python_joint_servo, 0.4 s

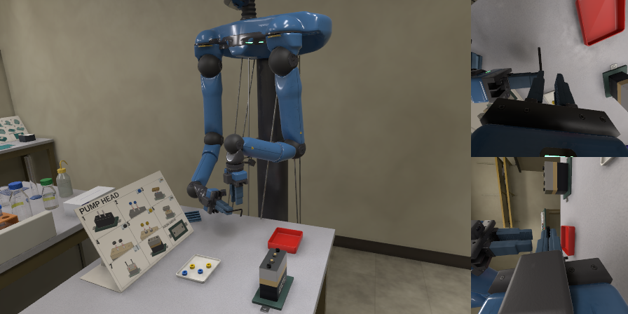R joints -28 -4 70 96 -58 -37, 344 139 133, 6 99 -14, 21 -15 -97, 6. L joints -11 -16 125 0 -109 -4, 324 169 180, 0 0 -100, 26 97 0, 24. Torso joints 790. Base. Camera 1119 962 659, -68 -68 -26, -70 72 -4
right.servo_j([-0.490, -0.073, 1.217, 1.676, -1.015, -0.639])
right.gripper.move(0.006)
left.servo_j([-0.188, -0.274, 2.179, 0.001, -1.909, -0.072])
left.gripper.move(0.024)
torso.move(0.790)
base.move(0.000, 0.000, 0.000)

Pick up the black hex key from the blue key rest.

right.servo_j([-0.530, -0.035, 1.100, 2.024, -0.906, -0.670])
right.gripper.move(0.000)
left.servo_j([-0.192, -0.275, 2.181, -0.004, -1.910, -0.069])
